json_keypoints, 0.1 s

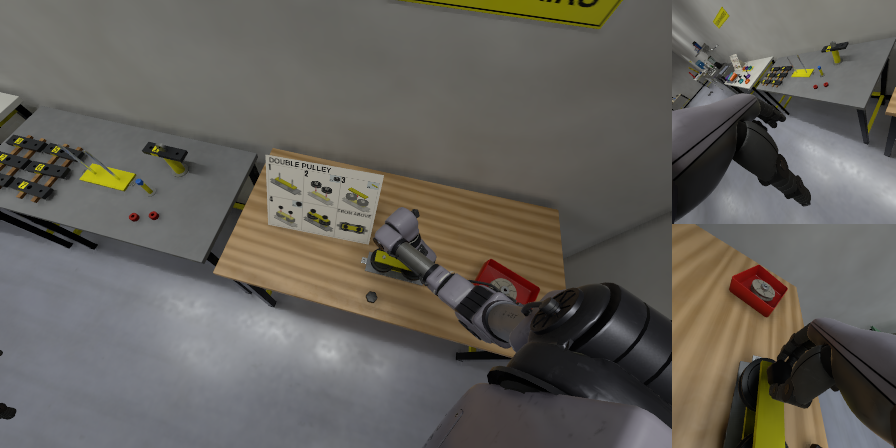R 232 -456 970, 0 0 -100, -99 -14 0, 33, tips 14 22 124, 23 70 125, 5 70 125, -12 43 56, -28 40 51. L 592 425 1312, 0 0 -100, -100 0 0, 96, tips 15 12 123, 26 -105 124, 5 -106 125, -16 -106 122, -40 -102 103. Base. Camera 205 -43 1883, 32 -30 -90, -69 -73 0
{"right": {"points": [232.4, -456.5, 1089.9, 258.4, -452.7, 969.8, 206.1, -460.2, 969.9], "thumb": [14.5, 22.1, 124.3], "index": [22.5, 69.7, 125.4], "middle": [5.0, 70.4, 125.5], "ring": [-11.7, 42.6, 56.0], "little": [-27.7, 40.0, 50.9]}, "left": {"points": [591.9, 424.6, 1432.0, 533.8, 424.5, 1312.0, 649.8, 424.6, 1312.0], "thumb": [15.0, 12.0, 123.1], "index": [25.9, -105.4, 124.4], "middle": [5.0, -106.2, 125.3], "ring": [-16.1, -106.3, 121.7], "little": [-39.7, -102.0, 103.2]}, "base": [0.0, 0.0, 0.000]}

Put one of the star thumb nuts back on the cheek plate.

{"right": {"points": [233.8, -455.0, 1088.9, 259.8, -449.3, 968.9, 207.5, -460.6, 969.0], "thumb": [14.6, 21.9, 124.1], "index": [22.5, 70.2, 125.2], "middle": [5.0, 70.9, 125.3], "ring": [-11.5, 41.8, 56.5], "little": [-27.4, 39.5, 51.1]}, "left": {"points": [592.1, 424.9, 1432.3, 534.0, 424.8, 1312.3, 650.0, 424.9, 1312.2]}, "base": [0.1, -0.1, 0.000]}
